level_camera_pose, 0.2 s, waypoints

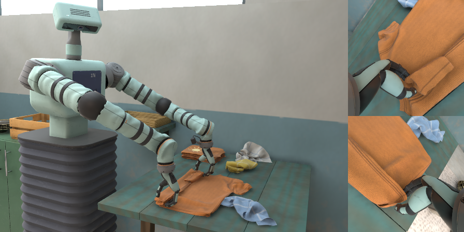R -25 493 1120, -46 86 21, 79 51 -35, 32, tips 13 17 105, 18 61 105, 3 62 105. L 137 489 1424, -46 86 20, -79 -51 35, 30, tips 13 -18 104, 18 -61 105, 4 -61 105. Base. Camera 1324, 0 16 99, 100 -3 0
R494623530454586521579551465032t500500500i500500500m500500500 L534622606454586520421449535030t500500500i500500500m500500500 B500500500

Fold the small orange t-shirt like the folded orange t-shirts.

R495623529461590518582543463032m501500500 L535622606460590517418457537030
